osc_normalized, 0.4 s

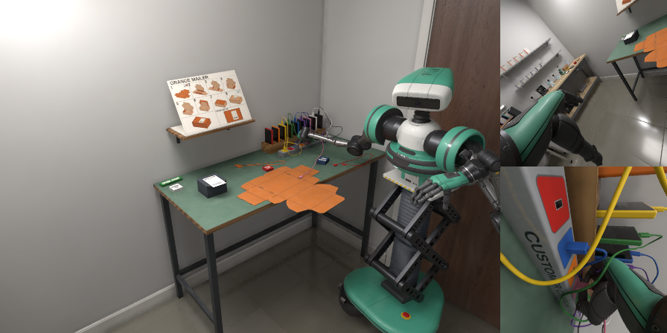R 19 -850 897, -77 -18 -62, 16 -98 9, 3, tips 17 35 105, 18 61 109, 7 45 63, -10 41 57, -21 41 51. L 369 344 1128, 24 -13 -96, -84 46 -27, 96, tips 15 12 123, 21 -106 124, 4 -106 125, -13 -107 122, -28 -104 102. Base. Camera 1346 1013 1763, -39 -82 -42, -89 45 -4

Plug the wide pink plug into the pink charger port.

[0.003, -0.003, -0.023, -0.003, -0.011, 0.002, 1.00, 0.000, 0.000, 0.000, 0.000, 0.000, 0.000, 0.000, 0.000, 0.000, 0.003, 0.011, -0.005, -0.002, 0.006, 0.001, 0.000, 0.000, 0.000, 0.000, 0.000, 0.000, -1.00, 0.000, 0.000, 0.000, 0.000, 0.000, 0.000, 0.000, 0.000, 0.000, 0.000, 0.000, 0.000, 0.000, 0.000, 0.000, 0.000, 0.000, 0.000]
